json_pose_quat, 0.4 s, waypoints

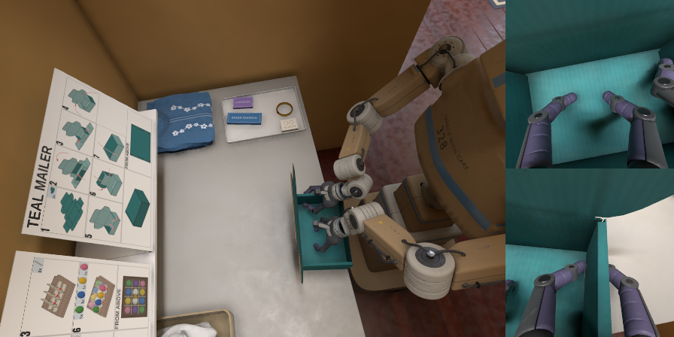R 487 -50 823, 66 -18 -73, -12 -98 14, 6, tips 0 -13 144, 0 10 146. L 476 87 819, 39 -11 -91, -27 -96 0, 40, tips 0 28 146, 0 -28 147. Base. Camera 648 360 1942, 1 -46 -89, -99 14 -9
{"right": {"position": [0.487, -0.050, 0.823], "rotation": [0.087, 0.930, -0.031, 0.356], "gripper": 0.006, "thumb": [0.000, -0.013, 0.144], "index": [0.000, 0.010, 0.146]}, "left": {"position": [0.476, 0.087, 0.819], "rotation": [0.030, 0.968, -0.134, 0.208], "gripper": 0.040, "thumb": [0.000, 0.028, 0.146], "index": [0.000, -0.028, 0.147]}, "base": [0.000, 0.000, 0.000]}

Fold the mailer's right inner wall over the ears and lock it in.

{"right": {"position": [0.486, -0.051, 0.817], "rotation": [0.085, 0.919, -0.029, 0.385], "gripper": 0.000, "thumb": [0.000, -0.012, 0.144], "index": [0.000, 0.000, 0.142]}, "left": {"position": [0.473, 0.092, 0.806], "rotation": [0.029, 0.971, -0.132, 0.198], "gripper": 0.056, "thumb": [0.000, 0.029, 0.147], "index": [0.000, -0.043, 0.150]}}
